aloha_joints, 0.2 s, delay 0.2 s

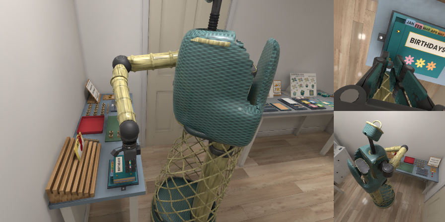R joints 82 -20 67 104 -102 -72 -83, 290 372 907, 0 0 -100, 51 -86 0, 13. Torso joints 826. Base. Camera -16 912 1596, 23 -84 -50, -95 -30 8
[1.439, -0.357, 1.161, 1.812, -1.786, -1.250, -1.450, 0.12, 0.826, 0.000, 0.000, 0.000]

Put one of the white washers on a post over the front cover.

[1.376, -0.340, 1.162, 1.801, -1.836, -1.285, -1.461, 0.00, 0.824, 0.000, 0.000, 0.000]
